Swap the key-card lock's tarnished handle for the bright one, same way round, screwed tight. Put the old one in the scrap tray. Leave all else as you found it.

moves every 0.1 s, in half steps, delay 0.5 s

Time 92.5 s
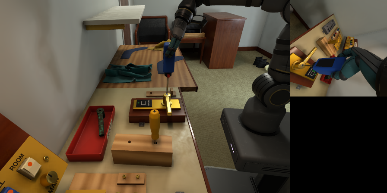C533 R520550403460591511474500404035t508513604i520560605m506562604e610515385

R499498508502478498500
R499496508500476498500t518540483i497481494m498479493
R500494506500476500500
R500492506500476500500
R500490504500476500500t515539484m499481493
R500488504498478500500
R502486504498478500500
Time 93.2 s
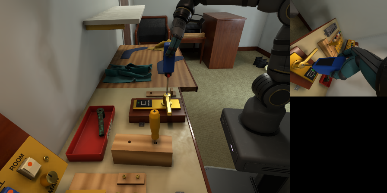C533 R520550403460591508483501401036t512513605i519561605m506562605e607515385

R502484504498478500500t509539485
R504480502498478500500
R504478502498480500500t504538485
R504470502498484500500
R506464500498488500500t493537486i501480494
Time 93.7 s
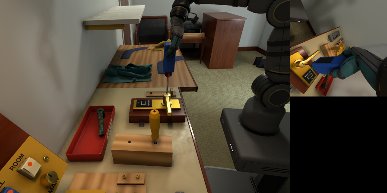C533 R520549404460591502501502400035t520513605i518561605m505561605e601516387

R506460500
R506470502
R500488502
Rt497538486i498481494
hold
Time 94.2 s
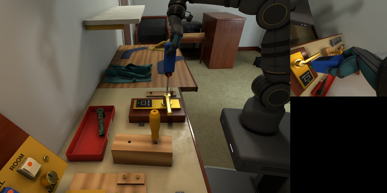C533 R520548404460592495516502401034t526514604i517562605m505559605e595517388

Rt500538486
hold
hold
hold
hold
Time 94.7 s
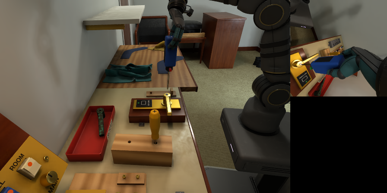C533 R521543404460591494518501402035t521513604i519561605m505560605e593518389

R500498500
Rt499538486
hold
R500498500
hold
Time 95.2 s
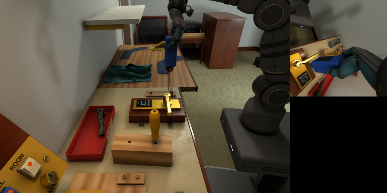C533 R521543404460591494518501402034t523513604i518561605m505559605e593518388

hold
hold
hold
hold
R498488498
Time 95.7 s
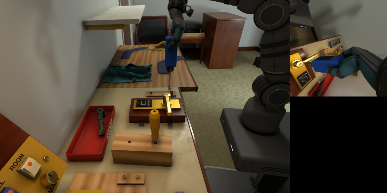C533 R520543404460592494518501402034t525514604i518561605m504559605e593518388

R493478491
R475478464
R455486433500502500500t498537486i499480494
R434498403500504500500
R423504384500506500500
R416506374502508500500e467508468
R413508368502508500500
R411508367502508500500
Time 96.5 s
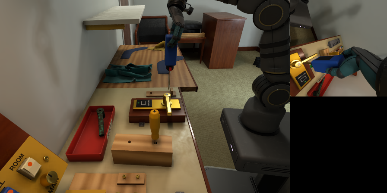C533 R519541401460592494518501402034t526514604i518561605m504559605e592518388

R411510367500508500500t493536487m500486494
R411508369500508500500
R412508371500508500500
R416510376
R425512388500506500500
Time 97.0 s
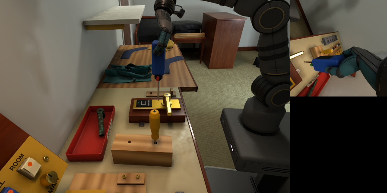C533 R505542382461592497514502401032t529515603i517561605m504557605e588519384

R445522418
R466530451
R486532477t492536487
R496528494
R500518500
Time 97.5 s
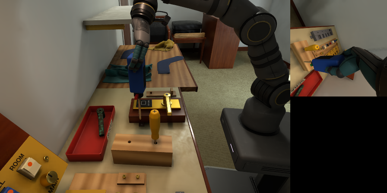C533 R488544357461592500509503400032t529515603i517561605m504558605e574526378

hold
hold
hold
hold
Rt492536487
